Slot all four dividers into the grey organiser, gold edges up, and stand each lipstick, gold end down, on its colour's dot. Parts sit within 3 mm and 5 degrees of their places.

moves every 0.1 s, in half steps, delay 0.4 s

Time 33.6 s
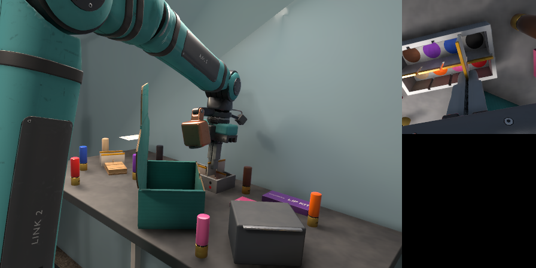C511 R514566473494600494572500431002

R501512497
R501512497
R499512498
R499512498
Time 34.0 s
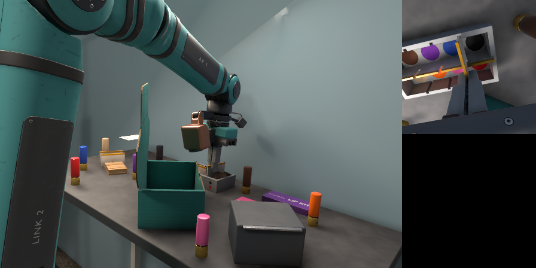C511 R514568473494600494572500431002

R499512498
R499512498
R499512498
R499512498
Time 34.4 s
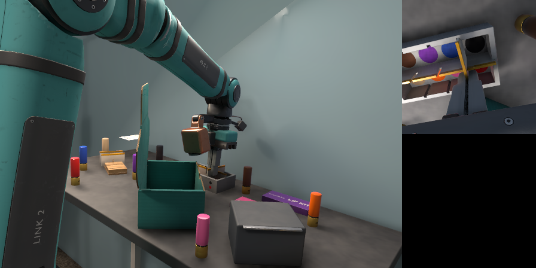C511 R514571473494600494572500431002

R499512498
R499514498
hold
R500514500
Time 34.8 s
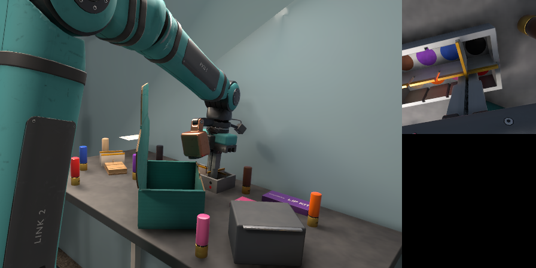C511 R514573473494600494572500431002

hold
hold
R500506500497500503516
R499496498
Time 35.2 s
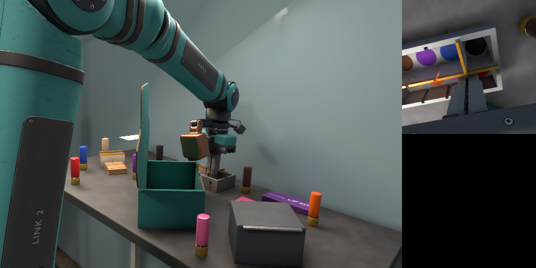C511 R514573473496600496572500431002

R501478497
R498452496
R490432502
R479418512498502501500
R459406526498506501500
R440402537498508501504
